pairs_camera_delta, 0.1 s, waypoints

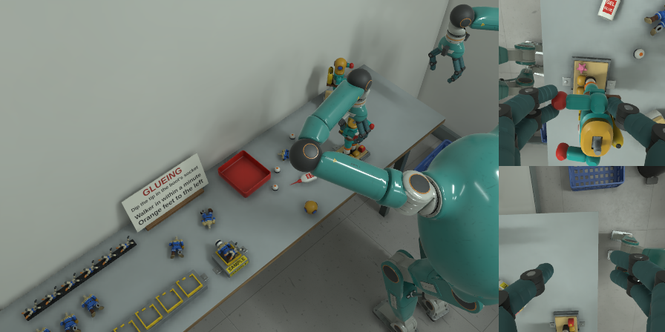R 680 -331 1777, 5 60 80, 66 58 -47, 61, tips 0 -40 146, 12 38 147, -12 39 147. L 339 -112 1688, 5 61 79, -66 -58 48, 50, tips 0 34 145, 12 -34 146, -12 -32 146. Base. Camera 1475, -3 -60 -80

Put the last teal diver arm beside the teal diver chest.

R: position x=+0 y=+0 z=+0 rotation rx=-0.2 ry=+0.4 rz=+0.5 grip=+1 thumb thumb_x=+0 thumb_y=+1 thumb_z=+0 index index_x=+0 index_y=+0 index_z=+0 middle middle_x=+0 middle_y=+0 middle_z=+0 | L: position x=+0 y=+0 z=+0 rotation rx=+0.1 ry=-0.5 rz=+0.6 grip=-10 thumb thumb_x=+0 thumb_y=-3 thumb_z=+0 index index_x=+0 index_y=+2 index_z=+0 middle middle_x=+0 middle_y=+2 middle_z=+0 | base forward=+0 left=+0 turn_left=+0.0
